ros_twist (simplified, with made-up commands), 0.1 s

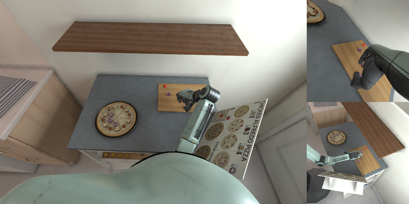R 625 82 56, -1 0 -100, 61 79 0, 20, tips 22 29 129, 22 84 130, 8 52 90, -13 49 80. Base. Head 26 54. Camera 96 32 772, 53 26 -81, 44 -90 0

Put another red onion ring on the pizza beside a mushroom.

twist: {linear: {x: 0.074, y: -0.084, z: -0.020}, angular: {x: -0.01, y: -0.05, z: -0.29}}
gripper: {position: 0.020}
thumb: {thumb_x: 0.000, thumb_y: 0.000, thumb_z: 0.000}
index: {index_x: 0.000, index_y: 0.000, index_z: 0.000}
middle: {middle_x: 0.000, middle_y: 0.000, middle_z: 0.000}
ring: {ring_x: 0.000, ring_y: 0.000, ring_z: 0.000}
cmd_vel: {linear: {x: 0.000, y: 0.000}, angular: {z: 0.00}}
head: {pan: 0.00, tilt: 0.00}
